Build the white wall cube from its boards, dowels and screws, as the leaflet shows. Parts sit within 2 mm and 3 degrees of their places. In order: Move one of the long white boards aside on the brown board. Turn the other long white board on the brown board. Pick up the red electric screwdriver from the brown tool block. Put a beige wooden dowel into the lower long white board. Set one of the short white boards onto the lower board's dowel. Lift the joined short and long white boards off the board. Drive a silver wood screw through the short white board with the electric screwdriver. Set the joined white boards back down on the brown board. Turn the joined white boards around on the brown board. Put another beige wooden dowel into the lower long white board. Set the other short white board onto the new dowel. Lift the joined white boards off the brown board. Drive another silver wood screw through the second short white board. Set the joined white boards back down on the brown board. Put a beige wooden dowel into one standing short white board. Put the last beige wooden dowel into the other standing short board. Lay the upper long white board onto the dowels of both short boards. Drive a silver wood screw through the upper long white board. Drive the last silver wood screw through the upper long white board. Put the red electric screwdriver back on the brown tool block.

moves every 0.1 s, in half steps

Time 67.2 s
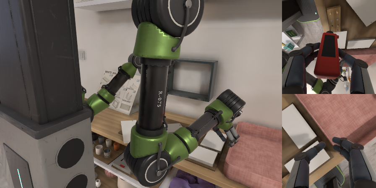C518 R594602412543589513541493409018t500482646i512517646m488517647e506578347 L525575444526591467576502565035t500525644i512473646m488472646e436577421

L498506502
L497514504
L497518504500500498500
L497518504
L498512502
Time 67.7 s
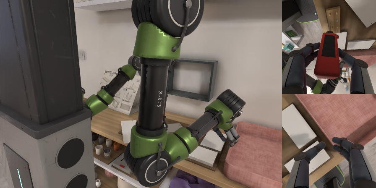C518 R594602412543589513541493409018t500482646i512517646m488517647e506578347 L525578445527591467576501565035t500525644i512473646m488472646e434577420

L498506500
hold
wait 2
L498498498
L498500498
L498504498502502500500
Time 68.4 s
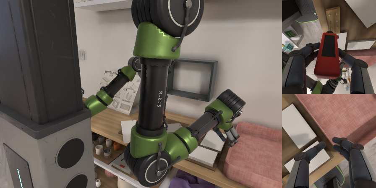C518 R594602412543589513541493409018t500482646i512517646m488517647e506578347 L525579445527591467576501565035t500525644i512473646m488472646e433577420

L498508500
L498508500
L498506500500500500500
hold
hold
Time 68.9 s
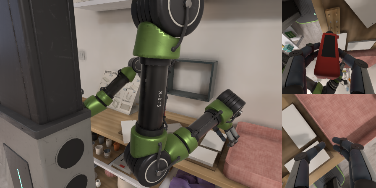C518 R594602412543589513541493409018t500482646i512517646m488517647e506578347 L525580445527591468576501565035t500525644i512473646m488472646e433577419

Lt500468486i500532486m500531487
hold
hold
hold
hold
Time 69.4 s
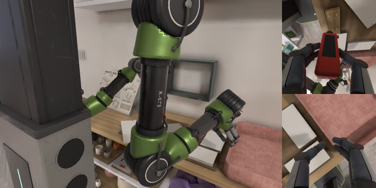C518 R594602412543589513541493409018t500482646i512517646m488517647e506578347 L525580445526591468576501565035t500525645i512473646m488473646e433578419

hold
hold
hold
hold
hold
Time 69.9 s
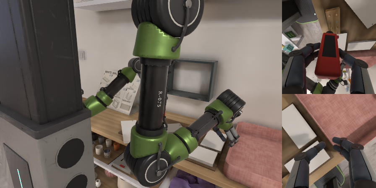C518 R594602412543589513541493409018t500482646i512517646m488517647e506578347 L525580445526591468576501565035t500525645i512473646m488473646e433578419

hold
hold
hold
hold
hold
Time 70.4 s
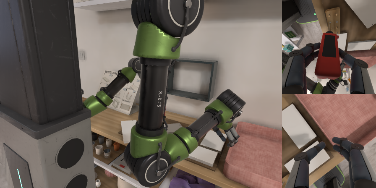C518 R594602412543589513541493409018t500482646i512517646m488517647e506578347 L525580445526591468576501565035t500525645i512473646m488473646e433578419

hold
hold
hold
hold
hold
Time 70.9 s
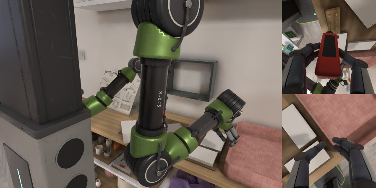C518 R594602412543589513541493409018t500482646i512517646m488517647e506578347 L525580445526591468576501565035t500525645i512473646m488473646e433578419

hold
hold
hold
hold
hold
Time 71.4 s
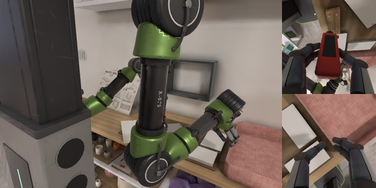C518 R594602412543589513541493409018t500482646i512517646m488517647e506578347 L525580445526591468576501565035t500525645i512473646m488473646e433578419

hold
hold
hold
hold
L498494500
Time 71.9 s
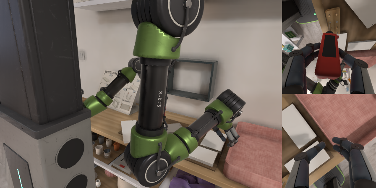C518 R594602412543589513541493409018t500482646i512517646m488517647e506578347 L525580445526591468576501565035t500525645i512473646m488473646e433578419

L498488500
L498476500
L498462498
L498452498
L498446500
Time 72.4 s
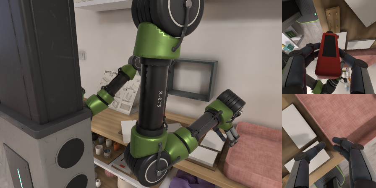C518 R594602412543589513541493409018t500482646i512517646m488517647e506578347 L525576445526591468576501565035t500526645i512474646m488473646e435577420

L503442505
L508442510
L512450512
L514462513
hold
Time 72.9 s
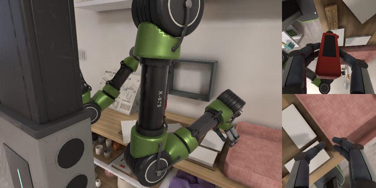C518 R594602412543589513541493409018t500482646i512517646m488517647e506578347 L527566447526591468576501565035t500526645i512474646m488473646e443575425

L505486505
hold
hold
hold
hold
L494506497
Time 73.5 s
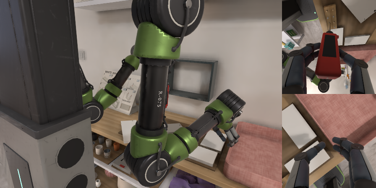C518 R594602412543589513541493409018t500482646i512517646m488517647e506578347 L528565447526591468576501565035t500526645i512474646m488473646e445575426

L491516494
L486534489502500498500
L480546486
L480546486503498496500
L484536489
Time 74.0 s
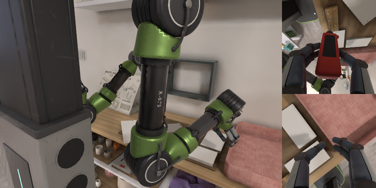C518 R594602412543589513541493409018t500482646i512517646m488517647e506578347 L525573446527591469576500565035t500526645i512474646m488473646e438577422

L489522492
hold
hold
hold
hold
L498502500
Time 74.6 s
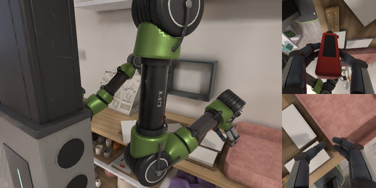C518 R594602412543589513541493409018t500482646i512517646m488517647e506578347 L525575445528591469576499566035t500526645i512474646m488473646e435577420

L498506498500502500500
L498514498
L498518498
L496518497
L496514497
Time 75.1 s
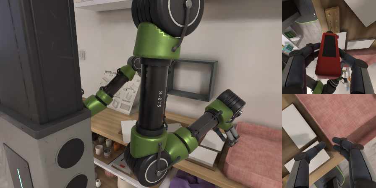C518 R594602412543589513541493409018t500482646i512517646m488517647e506578347 L525578445527591469576499565035t500526645i512474646m488473646e433578419

hold
hold
L498498500
hold
hold
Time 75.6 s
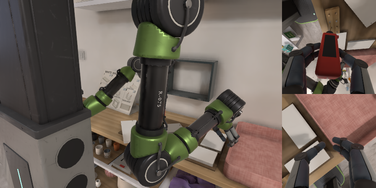C518 R594602412543589513541493409018t500482646i512517646m488517647e506578347 L525579445528591469576499565035t500526645i512474646m488473646e432578419

L498498500
L498500498
L498504498
L498508498
L498508498
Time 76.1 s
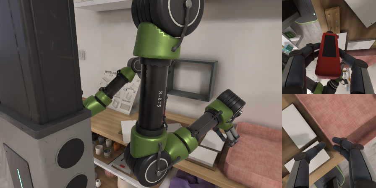C518 R594602412543589513541493409018t500482646i512517646m488517647e506578347 L525580445528591469576499565035t500526645i512474646m488473646e432578419

L498506498
L498506500500498500500
hold
hold
hold
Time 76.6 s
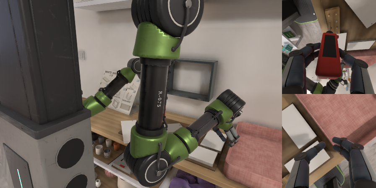C518 R594602412543589513541493409018t500482646i512517646m488517647e506578347 L525581445528591469576499565035t500526645i512474646m488473646e431578419

hold
L498500498
L498494498
L498488498
L498476500
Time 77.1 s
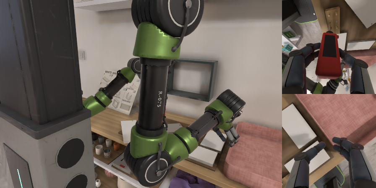C518 R594602412543589513541493409018t500482646i512517646m488517647e506578347 L525580444528591469576499566035t500526645i512474646m488473646e432578419

L498462500
L498452500
L498446500
L504444503
L509442508
